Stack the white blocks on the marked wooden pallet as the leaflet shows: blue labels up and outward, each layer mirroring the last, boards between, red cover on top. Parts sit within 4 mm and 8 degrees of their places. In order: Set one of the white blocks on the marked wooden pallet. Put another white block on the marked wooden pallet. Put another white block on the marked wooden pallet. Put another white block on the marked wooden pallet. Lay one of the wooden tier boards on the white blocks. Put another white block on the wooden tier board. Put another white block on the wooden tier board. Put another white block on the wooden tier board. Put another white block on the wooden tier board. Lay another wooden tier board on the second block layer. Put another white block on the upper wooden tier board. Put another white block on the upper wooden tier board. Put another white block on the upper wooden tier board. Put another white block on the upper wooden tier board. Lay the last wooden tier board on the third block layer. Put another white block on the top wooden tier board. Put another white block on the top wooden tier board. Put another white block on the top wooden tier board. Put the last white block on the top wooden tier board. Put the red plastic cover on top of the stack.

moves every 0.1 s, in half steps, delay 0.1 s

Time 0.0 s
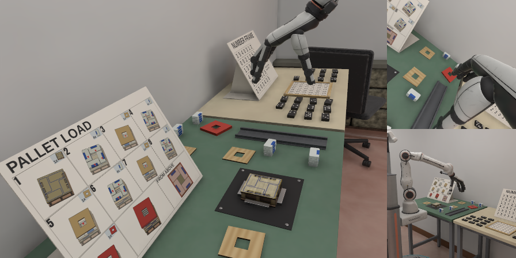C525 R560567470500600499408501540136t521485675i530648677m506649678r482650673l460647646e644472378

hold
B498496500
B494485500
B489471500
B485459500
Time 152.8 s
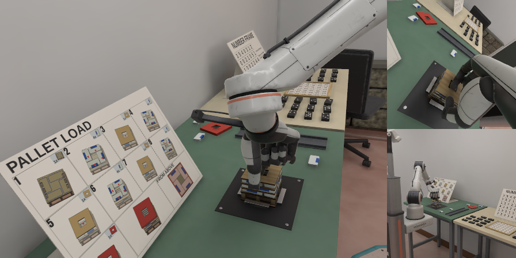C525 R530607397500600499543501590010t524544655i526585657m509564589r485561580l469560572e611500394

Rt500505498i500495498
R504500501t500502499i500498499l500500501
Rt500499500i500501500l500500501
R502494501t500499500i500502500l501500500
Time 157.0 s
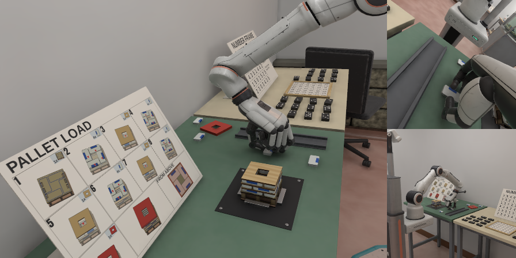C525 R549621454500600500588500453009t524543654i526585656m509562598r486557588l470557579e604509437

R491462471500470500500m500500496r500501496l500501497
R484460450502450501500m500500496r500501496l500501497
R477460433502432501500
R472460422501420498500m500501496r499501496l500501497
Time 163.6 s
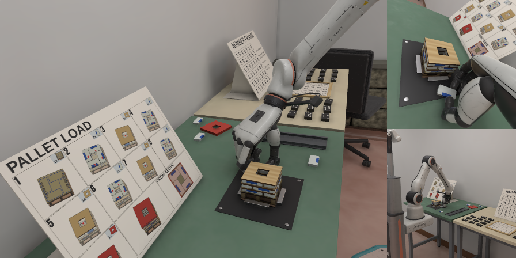C525 R536622426505599491412500453010t524543655i525587657m509562606r486557594l470556584e628485429

R502496501t501504497i501495497m500499495r500500496l501500496
R502488501r500500496l501501496
R501480503t500506498i501494498m500500495r500500496l501501496
R501472503m500500495r500500496l501501496
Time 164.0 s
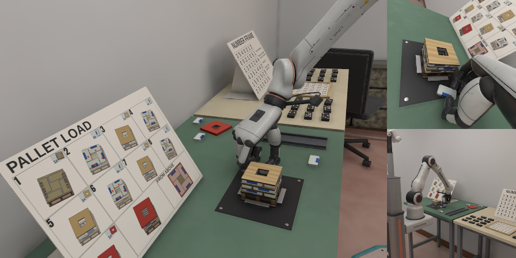C525 R536621426505599491412500453009t525543654i525586656m509561601r486557590l470556580e629485429

R499462504r500500496
R498450506i501494498m500500496r500501496l500501497
R501442504m500500496r500501496l500501497
R501438498501496498500
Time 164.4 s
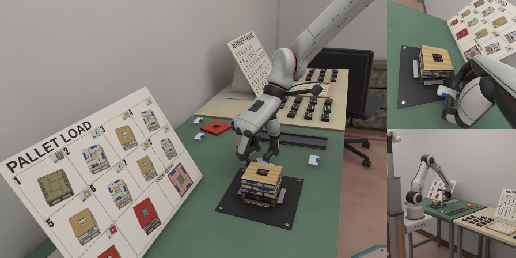C525 R536611427504599491412500453009t524543654i525586657m509562595r486558584l470558576e635481427

R496444486500486500500m500500496r499501496l500501497
R492454474502472501500
R485462457504452501500m500501497r499502498l500501498
R477462443504436501500
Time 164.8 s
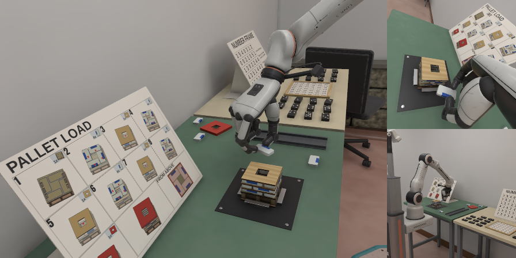C525 R534601423505600493420500440009t524543654i525586657m509562591r486558581l469559573e636481425

R477474443502438501500m500502498r500502499
R483484452499448502500
R490498467499464502500
R494506481499478502500
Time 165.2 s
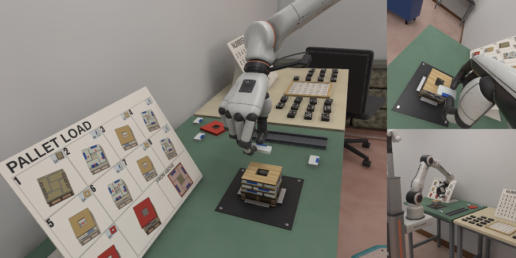C525 R530596412505600499454501411010t524543654i525586657m509564589r486560580l469559572e627485424

R499506491
R501500498498498499500
hold
hold
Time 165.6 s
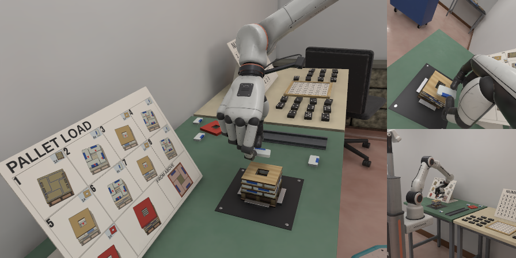C525 R529597411505600498458500409010t524543654i525586657m509564589r486560580l469559572e625486424

R504498501497508497500
R504498501497516497500
R504498501497516497500
R502500501497514497500
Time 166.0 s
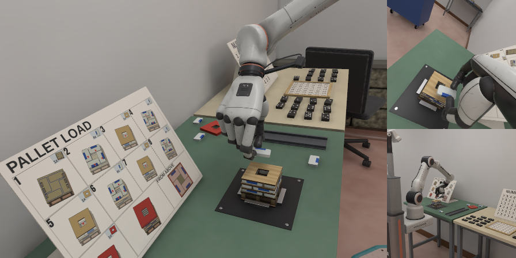C525 R529597411507600496452500413010t524543654i525586657m509564589r486560580l469559572e626486424

R502508501
R503514499
R504520499500506500500
R504522501499510497500
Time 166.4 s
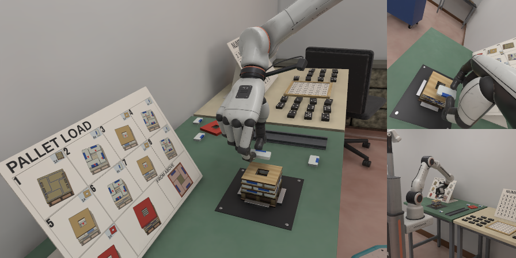C525 R529600411508600495447500415009t524544654i525585657m509564589r486560580l469559572e626486425

R504522501t501506498i501494497r499501499
R502518501
R502512501
R502508501
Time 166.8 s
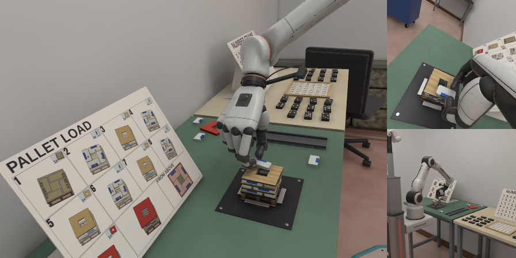C525 R530605411509599494444500417009t524544654i525585656m509564589r485561580l469559572e624487425

hold
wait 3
R504498501
R504494501
R503494499501488503500
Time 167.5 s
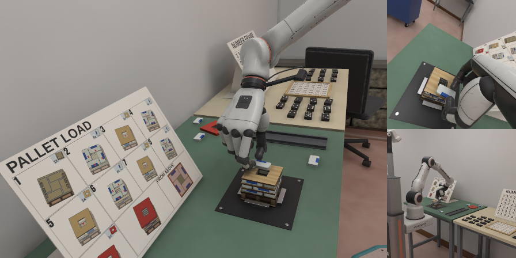C525 R530605411509599494444500417009t525544654i525585656m509564589r485561580l469559572e624487425

R501496498502478505500
R501500498501484503500
hold
R503500499
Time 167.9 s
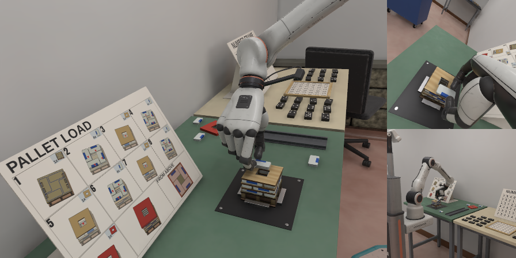C525 R529605410507600496453500412009t525544654i525585656m509564589r485561580l469559572e622488425

hold
hold
hold
Rt500503499i500497499
R502496501t500500499i500499500l500500501
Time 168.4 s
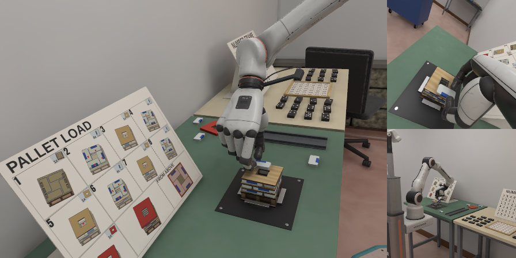C525 R529605410508600496453500412009t525544654i525585656m509564589r485561580l469559572e622488425

Rt500499500i500501500l500500501
R502496501t500498500i500502500l501500500
R504488501t500497500i500503500l501500500
R503478503t500493500i499509500m500498507r500500504l500499502
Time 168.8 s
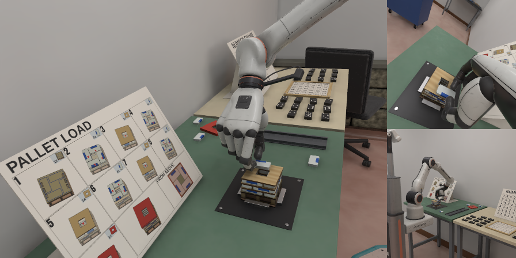C525 R529605410508600496453500412011t524542654i525586656m509564589r485561580l469559573e622488425

R498474512500504500500t499491501i498511500m500499508r500499506l501497508
R493476527500510500500t499495500m499501510r501495507l501498506
R487482555501520503500i499505500m499500509r501497508l501499503
R479488584501530503500m500499507r500501505l501498504
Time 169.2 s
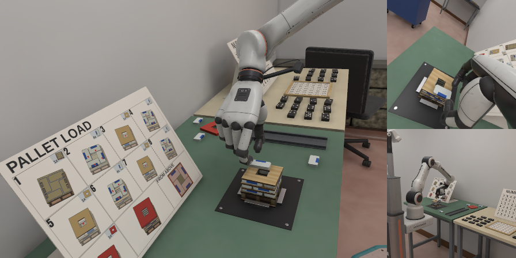C525 R527600417507600496446500416024t524535654i524598656m509563600r486557588l469557579e625487427

R472496605501540503500m500498505r500501505l501498504
R467502618501546503500m500499503r500500503
R468506622503546503500m500500502r500499502l501500502
R465508624503546503500r500499501l500501502
